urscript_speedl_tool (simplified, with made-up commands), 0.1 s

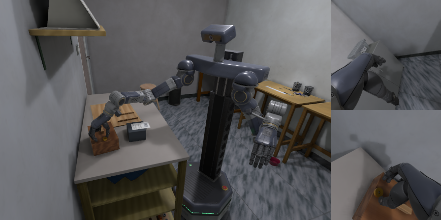R -338 579 821, 0 100 0, -87 0 -49, 44, tips 11 15 124, 23 74 126, 7 75 125, -10 40 66, -21 39 60. L 401 508 599, -12 98 -17, 57 20 79, 96, tips 15 12 123, 21 -106 124, 4 -106 125, -13 -107 122, -28 -104 102. Base. Camera 680, 1 44 90, 100 -3 0

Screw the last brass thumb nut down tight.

right: speedl(in_tool([0.007, -0.003, -0.003, 0.00, 0.00, 0.00]), a=5)
right: rq_move(138)
right: set_thumb([0.010, -0.001, 0.000])
right: set_index([0.000, 0.000, 0.000])
right: set_middle([0.000, 0.000, 0.000])
right: set_ring([0.000, 0.000, 0.000])
right: set_little([0.000, 0.000, 0.000])
left: speedl(in_tool([0.000, 0.000, 0.000, 0.00, 0.00, 0.00]), a=5)
left: rq_move(0)
left: set_thumb([0.000, 0.000, 0.000])
left: set_index([0.000, 0.000, 0.000])
left: set_middle([0.000, 0.000, 0.000])
left: set_ring([0.000, 0.000, 0.000])
left: set_little([0.000, 0.000, 0.000])
set_base([0.000, 0.000, 0.00])
